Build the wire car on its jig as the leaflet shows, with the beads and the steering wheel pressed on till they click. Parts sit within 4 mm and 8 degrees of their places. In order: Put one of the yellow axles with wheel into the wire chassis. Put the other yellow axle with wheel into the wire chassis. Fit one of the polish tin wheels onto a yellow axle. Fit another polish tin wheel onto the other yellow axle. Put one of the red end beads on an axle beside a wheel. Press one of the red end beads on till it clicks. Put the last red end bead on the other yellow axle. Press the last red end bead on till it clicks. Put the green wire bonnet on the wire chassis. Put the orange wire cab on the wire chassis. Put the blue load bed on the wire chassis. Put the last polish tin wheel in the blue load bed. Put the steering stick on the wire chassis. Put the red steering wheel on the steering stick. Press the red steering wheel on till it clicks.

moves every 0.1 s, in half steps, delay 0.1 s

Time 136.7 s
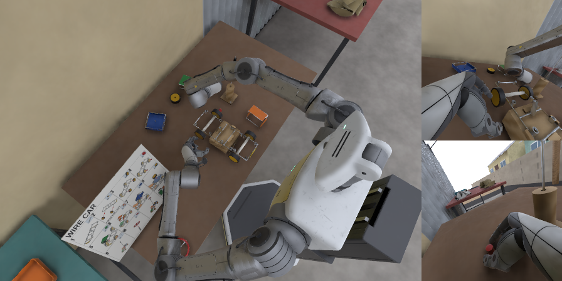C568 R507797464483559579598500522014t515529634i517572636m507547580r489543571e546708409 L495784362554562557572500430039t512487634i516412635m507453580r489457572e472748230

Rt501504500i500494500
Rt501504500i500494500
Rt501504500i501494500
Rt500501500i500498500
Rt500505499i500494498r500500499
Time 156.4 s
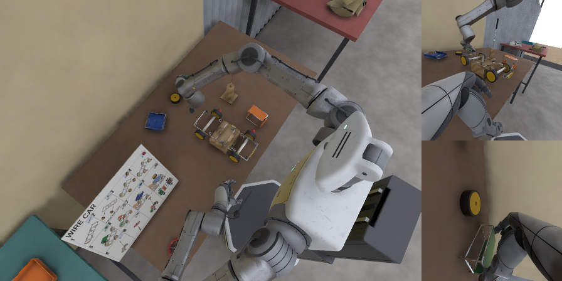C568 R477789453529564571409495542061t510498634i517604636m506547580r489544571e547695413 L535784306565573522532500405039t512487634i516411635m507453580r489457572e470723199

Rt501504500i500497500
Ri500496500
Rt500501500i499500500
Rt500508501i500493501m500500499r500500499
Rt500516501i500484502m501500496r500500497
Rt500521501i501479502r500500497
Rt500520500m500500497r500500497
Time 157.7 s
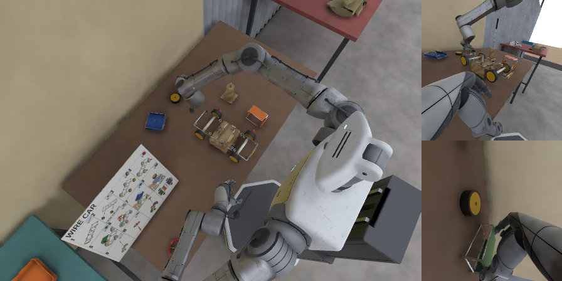C568 R477789453529564571409495542056t511502634i517602636m507547571r489544563e547695413 L535784306565573522532500405039t512487634i516411635m507453580r489457572e470723199

Ri500501500
hold
Rt500500501i501500500
Rt500499500i500501500
Rt500497500i500503500
hold
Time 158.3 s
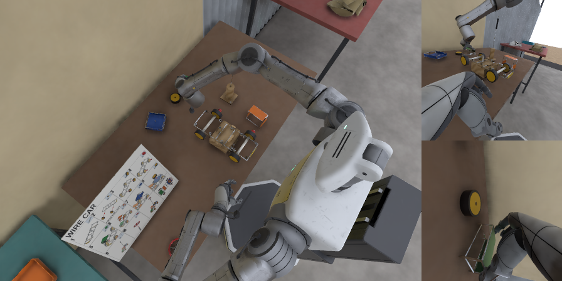C568 R477789453529564571409495542061t510499634i517605636m507547574r489544566e547695413 L535784306565573522532500405039t512487634i516411635m507453580r489457572e470723199

Rt500497500m500500502r500500502
Rt500497500m500500504r500499503
R503500500m500500505r500499504
R503502500498498501500i500501500r500500503
R502504499m500500502
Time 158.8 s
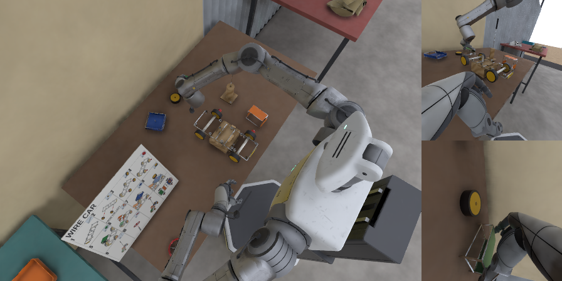C568 R477789453529564571409495542067t509494634i517608636m507547578r489543570e547695413 L535784306565573522532500405039t512487634i516411635m507453580r489457572e470723199

Rr500500501
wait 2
Rm500500501
Rt501503500i500498500
Ri500498500
Ri500502499
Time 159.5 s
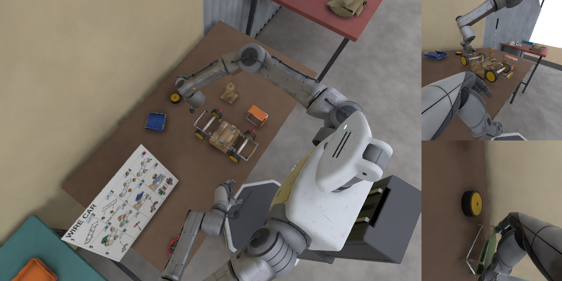C568 R476790453528565571409495541064t510495634i517605636m507547580r489543571e547695413 L535784306565573522532500405039t512487634i516411635m507453580r489457572e470723199

Rt500506501i499500500m500500499
Rt500515503i500492502m500500496r500500497
Rt500521502i501484502
Rt499518502i501484502m500500497r500500497
Rt499518501i501484502m500500497r500500497
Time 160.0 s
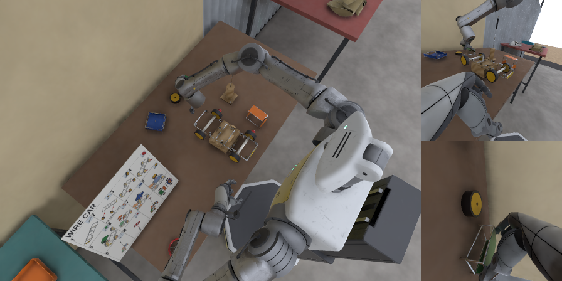C568 R476790453528564571409494541058t510500635i516602637m507547577r490543568e547695413 L535784306565573522532500405039t512487634i516411635m507453580r489457572e470723199

R503500500t499517501m500500497r500500497
Rt499517501m500500497r500500497
R504496499t499517501m500500497r500501497
R506474498499504498500t499517501m500500497r500501497
R510450490499508498500t498517501i501483502m500500497
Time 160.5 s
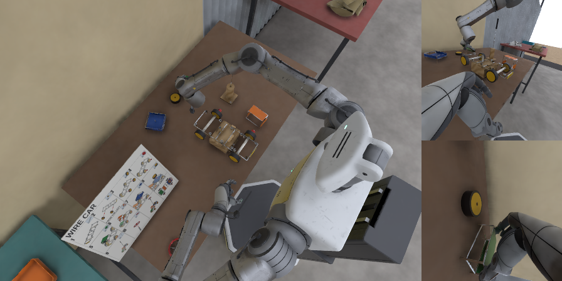C568 R477789452528565571409495541058t510501635i516602637m507547572r489544563e547694413 L535784306565573522532500405039t512487634i516411635m507453580r489457572e470723199

R522438469500518500500t498516500m500500497r500501498
R538446447502530499500t498508499i500493500m500501498
R547450436502538499500t498504499i500497499m500501498r499501499
R546454434499538498500t497484498i499520497m500499511r500498510
R532470456499526498500t498487498i499518497m500499512
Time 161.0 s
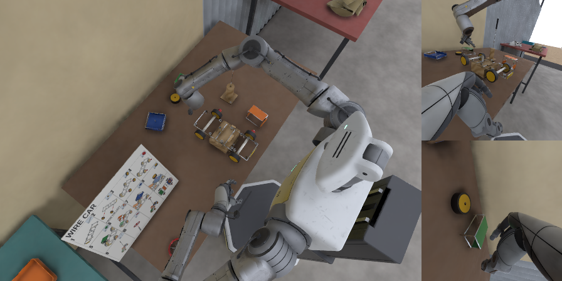C568 R485776442542565563420494559032t513518636i517584638m507548569r489545561e546684412 L535784306565573522532500405039t512487634i516411635m507453580r489457572e470723199

R514486482t499494498i499512497r500499508
Rt500501499
Rt501505500i500497500
R503498500500500500500t501506500i501495500
Ri501495500
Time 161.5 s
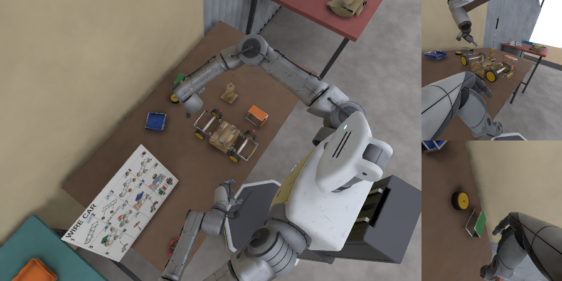C568 R488774438548565560425495566049t512508634i516600635m507547580r489543571e545683412 L535784306565573522532500405039t512487634i516411635m507453580r489457572e470723199

Rt501504500i500496500
Rt501503500i500495500
Ri500495500
Rt500502500i500495500
Ri500495500
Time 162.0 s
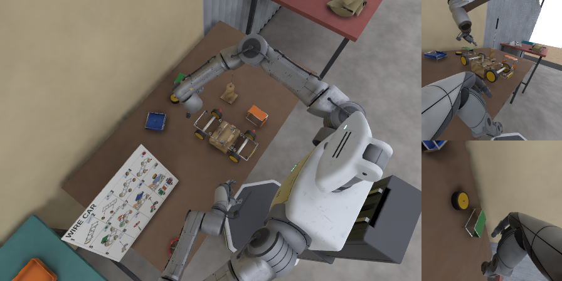C568 R488773438548565560425495566037t513515634i517591635m507547580r489543571e546683412 L535784306565573522532500405039t512487634i516411635m507453580r489457572e470723199

Ri500495500
Rt500501500i500495500
Rt500501500i500495500
Rt500502500i500495500
Ri500495500
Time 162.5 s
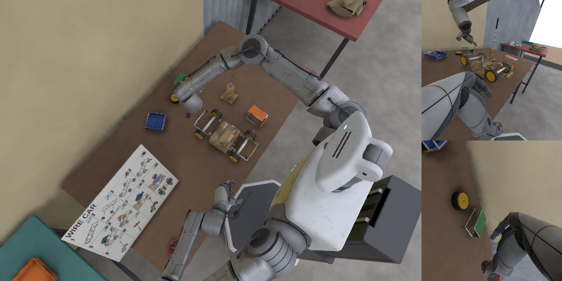C568 R488773438548565560425495566032t513517634i517583635m507547580r489543571e546683412 L535784306565573522532500405039t512487634i516411635m507453580r489457572e470723199

Rt501503500i500495500
Rt501503500i500495500
Rt501503500i500495500
Rt501504500i500495500
Ri500495500
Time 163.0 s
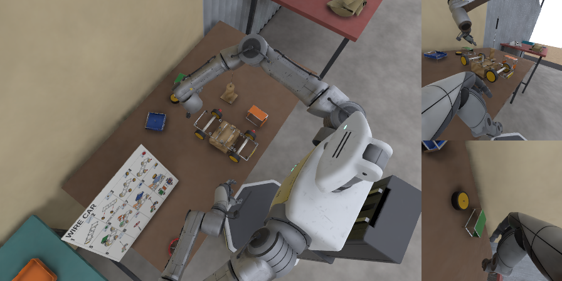C568 R488773438548565560425495566024t514521634i517575636m507547580r489543571e546683412 L535784306565573522532500405039t512487634i516411635m507453580r489457572e470723199

Rt501504500i500495500
Rt501504500i500495500
Ri500495500
Rt501504501i500495500
Ri500494500
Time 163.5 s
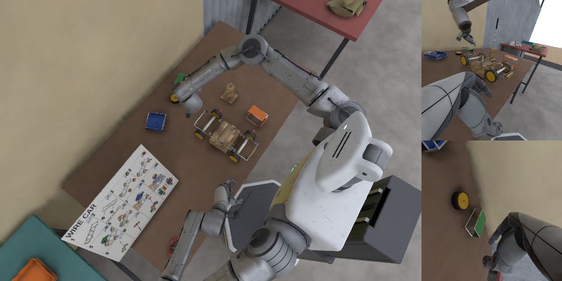C568 R488773438548565560425495566014t515526634i517567636m507547580r489543571e546683412 L535784306565573522532500405039t512487634i516411635m507453580r489457572e470723199

Rt501504500i501494500
Rt501506500i501494500
Rt501506500i501494500
Rt501505500i500494500
Rt501505500
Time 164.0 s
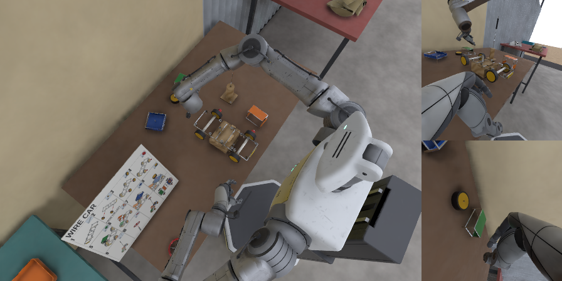C568 R488773438548565560425495566002t516534635i518559636m507547580r489543571e546683412 L535784306565573522532500405039t512487634i516411635m507453580r489457572e470723199

R501500502i500502500
R483502507500494500500t500499500i499510500
R460506517500486500500t499494500i498515500
R436510527501478502500t498491500i498515499
R424512536501474502500t498490500i499513500
